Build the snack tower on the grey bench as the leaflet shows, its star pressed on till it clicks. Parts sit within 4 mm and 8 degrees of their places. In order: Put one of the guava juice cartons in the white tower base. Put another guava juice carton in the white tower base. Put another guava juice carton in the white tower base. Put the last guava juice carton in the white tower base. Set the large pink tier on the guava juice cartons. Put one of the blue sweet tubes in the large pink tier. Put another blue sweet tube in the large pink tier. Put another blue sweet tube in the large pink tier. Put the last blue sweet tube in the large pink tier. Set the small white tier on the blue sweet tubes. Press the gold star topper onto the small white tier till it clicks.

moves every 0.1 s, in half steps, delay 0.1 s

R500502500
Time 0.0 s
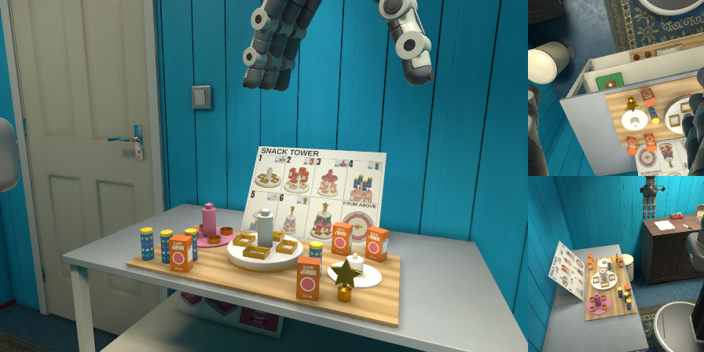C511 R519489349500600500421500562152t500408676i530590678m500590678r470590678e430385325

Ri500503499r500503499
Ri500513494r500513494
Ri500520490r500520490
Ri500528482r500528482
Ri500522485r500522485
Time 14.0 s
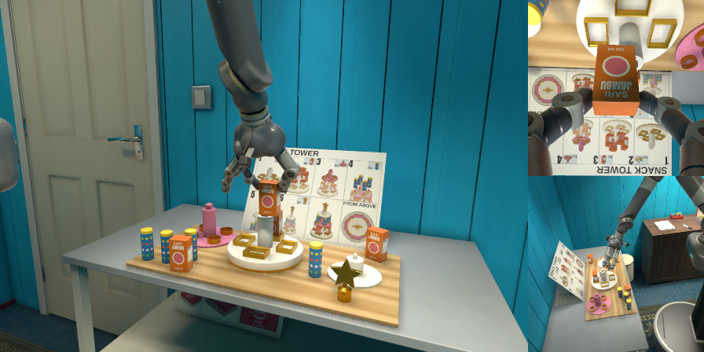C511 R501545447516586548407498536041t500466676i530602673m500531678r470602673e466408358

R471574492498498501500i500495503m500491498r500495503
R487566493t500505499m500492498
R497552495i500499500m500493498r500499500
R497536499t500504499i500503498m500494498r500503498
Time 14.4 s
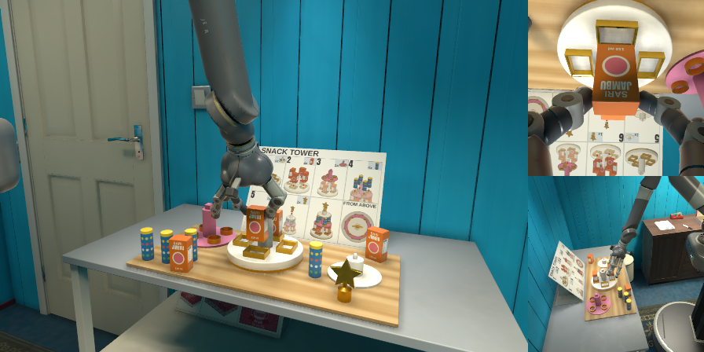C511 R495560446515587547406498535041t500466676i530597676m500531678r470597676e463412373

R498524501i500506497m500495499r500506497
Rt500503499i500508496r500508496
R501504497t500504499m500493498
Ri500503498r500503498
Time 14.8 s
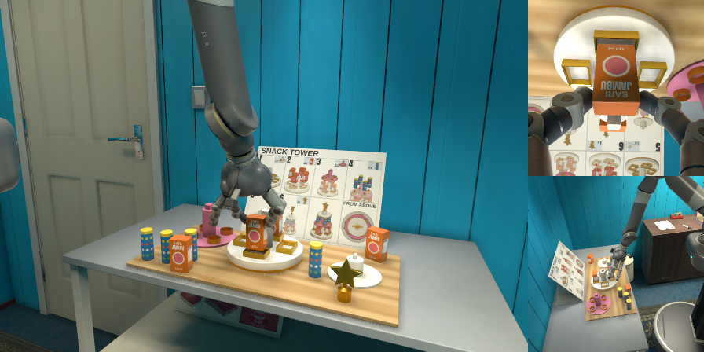C511 R495564446515587547406498535042t500466676i530604672m500531678r470604672e463415377

Rt500505499i500499500r500499500
Ri500498501m500492498r500498501
R500504500t500506499i500497502r500497502
R499506503i500496502r500496502
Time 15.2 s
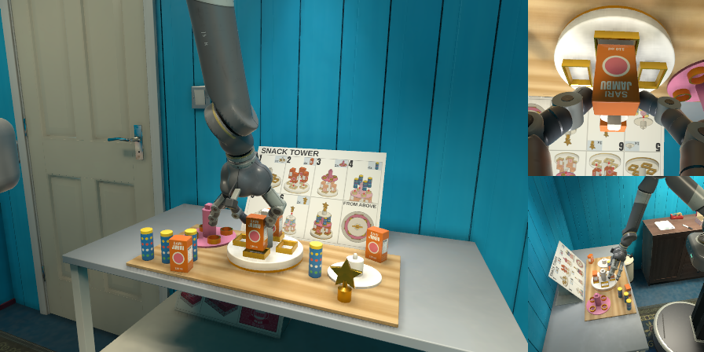C511 R495565445515587547406498535041t500466676i530603672m500531678r470603672e463416378

R499512503i500496502r500496502
R500514500t500505499
R499516498
R500516500t500504499i500501500m500493499r500501500
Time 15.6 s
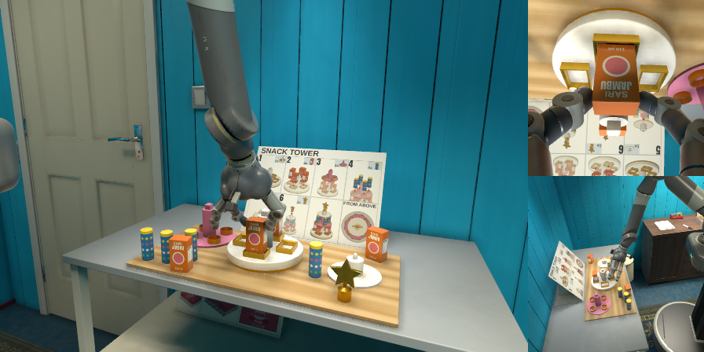C511 R495567446515587547406498535041t500466676i530599674m500531678r470599674e464417380

R500514500i500502499r500502499
R500510500i500503498m500494499r500503498
R499506498i500504498r500504498
Rt500503499i500505497m500495498r500505497
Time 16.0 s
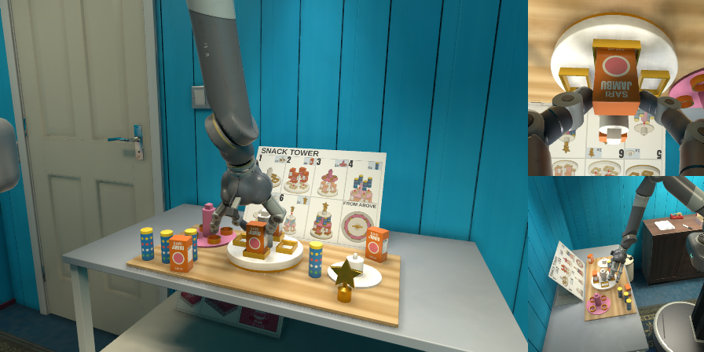C511 R495569446515587547406498535042t500466676i530602673m500531678r470602673e464419381

Ri500506497m500496499r500506497
Rt500502499i500506496r500506496
Ri500504498r500504498
Rt500501500i500499501m500499500r500499501
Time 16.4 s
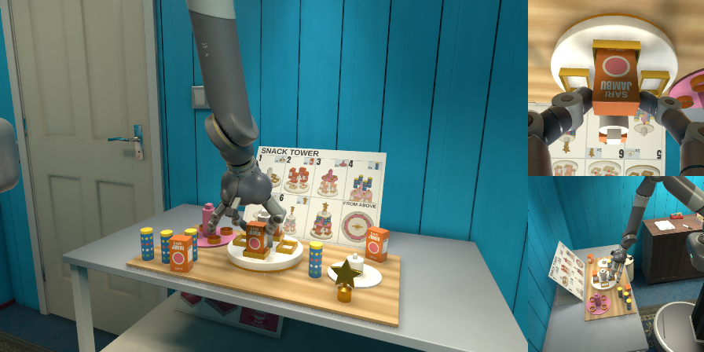C511 R495569446515587547406498535042t500466676i530608669m500531678r470608669e464419381

R500500500t500499500i500496502m500501500r500496502
R500498500t500498500m500502500
R500494500t500497500m500503500
R500482500t500495500m500504500
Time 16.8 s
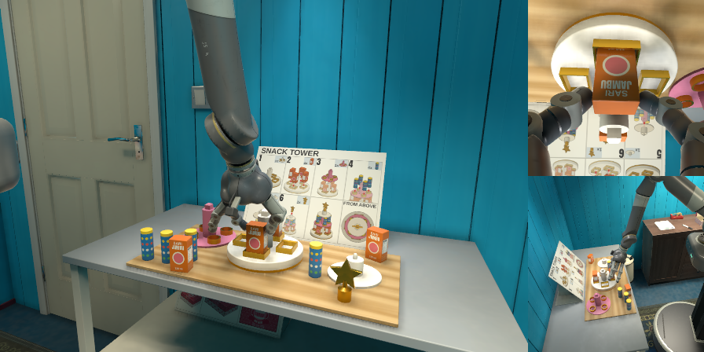C511 R495568446515587547406498535046t500464676i530604671m500533678r470604671e464418380

R503466501t500494500i500510494m500506500r500510494
R515448503500502500500i500515490r500515490
R535436507500506500500t500497500i500516489m500504500r500516489
R562444511500512500500i500511492r500511492
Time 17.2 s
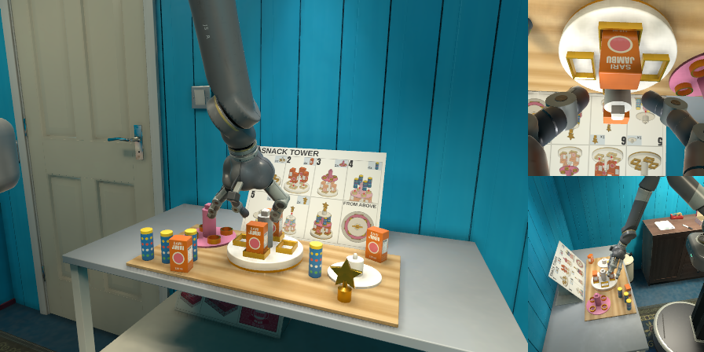C511 R499557447517587547407498537057t500459676i530617663m500539678r470617663e464412371

R586462514501516502500i500507495r500507495
R599482516501520502500
R603496516500520500500i500501499r500501499
R599506521502520499500i500501499r500501499
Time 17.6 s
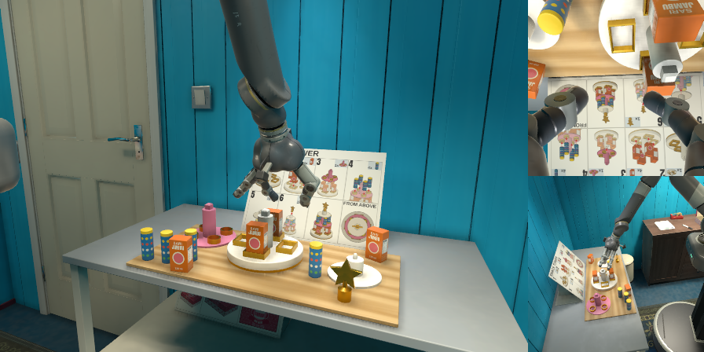C511 R520551450522587544413498549058t500459676i530623659m500539678r470623659e473417363

R601512517502520499500i500502498r500502498
R601514517502520499500
R601516517502520499500
R600520518499520498500i500503497r500503497
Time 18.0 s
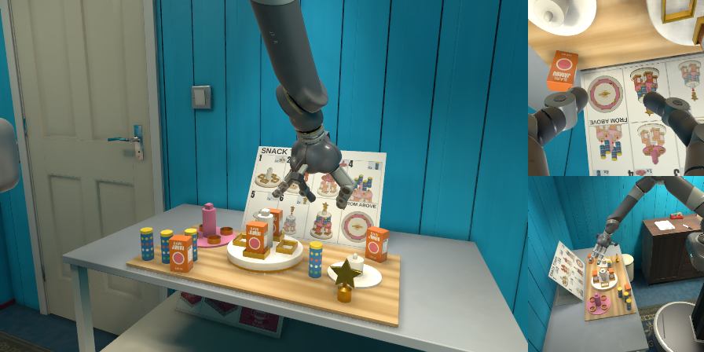C511 R540553453528587541421497561058t500458676i530622659m500539678r470622659e479426363

R600526518499520498500
R598532519501520497500
R590536516501518497500
R571540515501514497500
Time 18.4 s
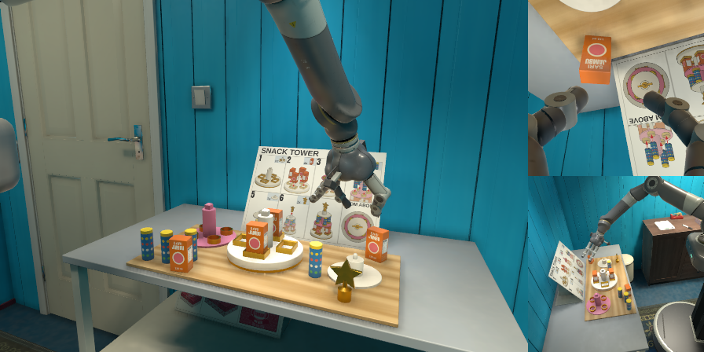C511 R564560456534587535432497573058t500458676i530622659m500539678r470622659e487446369

R549542513501510497500
R527536508501506497500
R512526505
R501514502
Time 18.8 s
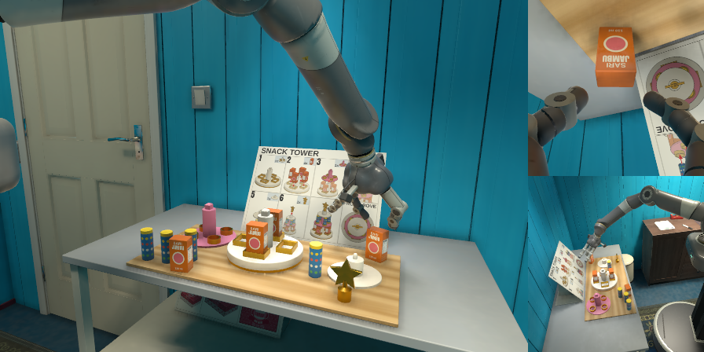C511 R572567457536587534436497577058t500458676i530622659m500539678r470622659e489457373

R498506501
hold
hold
R501518502500498500500
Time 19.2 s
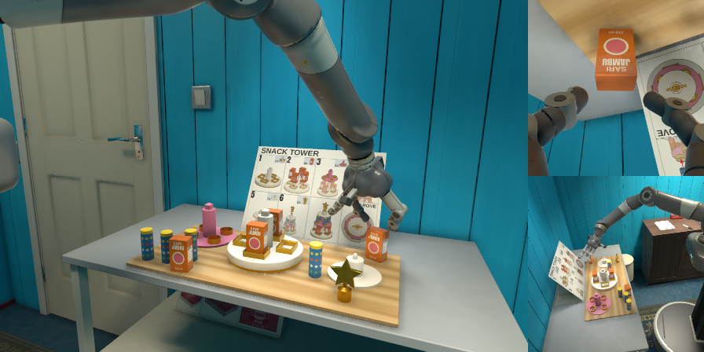C511 R572568457537587534436497576058t500458676i530622659m500539678r470622659e489457373

R501536502500496500500t500504500i500502498m500496500r500502498
R500542500500496500500t500505500m500495500
R500534500m500495500
R500520500t500505500i500503497m500495500r500503497
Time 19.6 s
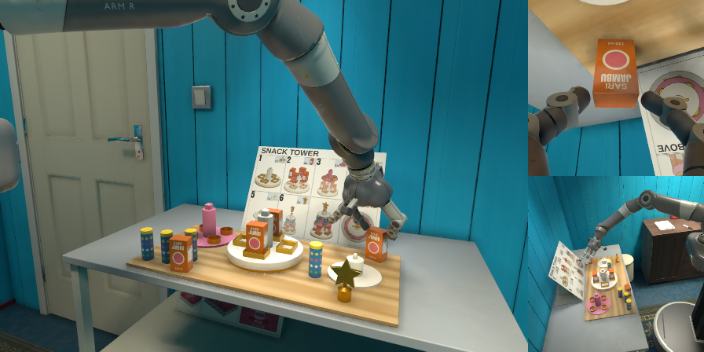C511 R572576458536587535434497575050t500462676i530621660m500536678r470621660e490463373

Rt500505500m500495500
Rt500506499i500502498m500491498r500502498
Rt500503500i500504496m500498500r500504496
R498500501t500504499i500503497m500494498r500503497
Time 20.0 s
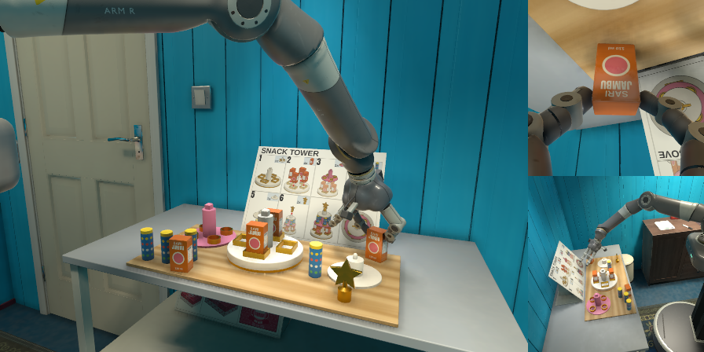C511 R572576458536587535434497575043t500466676i530620661m500531678r470620661e490463374

R500490500t500508498i500499500m500487497r500499500
R497476499t500510497i500495504m500483495r500495504
R485460501500506500500i500493505m500486496r500494505
R468448503500512500500t500509498i500495504m500487497r500495504
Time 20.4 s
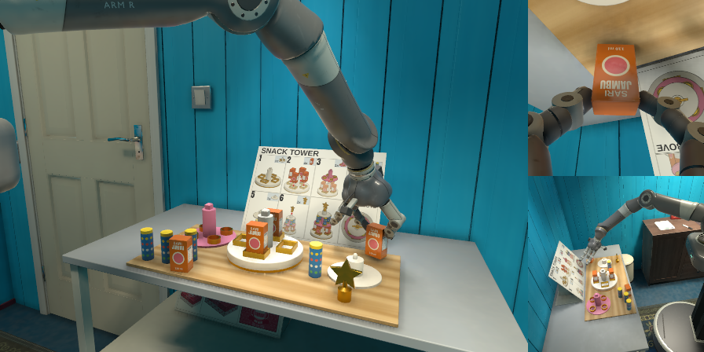C511 R571572458536587535434497575041t500466676i530614666m500530678r470614666e490461373

R441442508500518500500t500508498i500497502m500489497r500496502
R422444507498526501500t500507499i500499500r500497502
R412450508498532501500i500499500m500490498r500498501
R408454510497534499500t500506499i500497502m500491498r500494503
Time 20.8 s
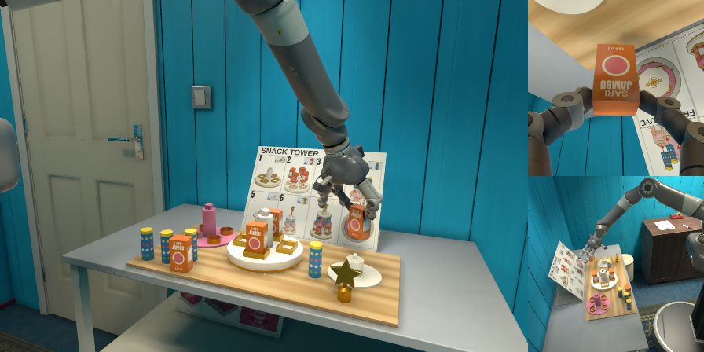C511 R555559459542586528450497587041t500466676i530608670m500530678r470609669e474436385

R406458511497534499500i500493504r500495503
R406460511498534501500t500505499i500494503m500492498r500495503
R405462509498534501500t500504499i500498501m500493498r500496502
R405462509498534501500i500500499m500494499r500499500
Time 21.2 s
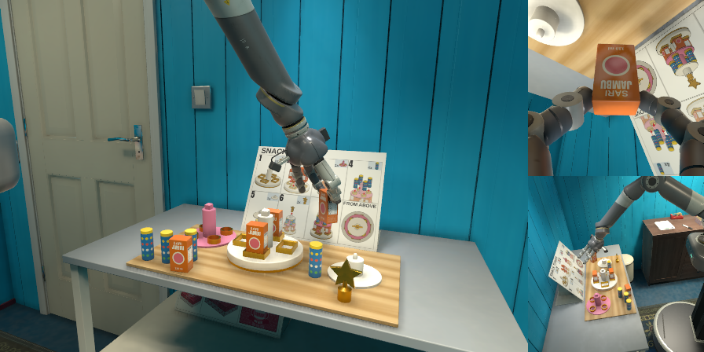C511 R535549461548586516474496596041t500466676i530602673m500531678r470603673e452423398

R404464510497536499500m500495499r500501499e413464527
R402466511497536499500t500504499i500501499e419472522
R402472511498536501500i500503498r500503498e423478520
R400478512498536501500i500504498r500503498e429486519
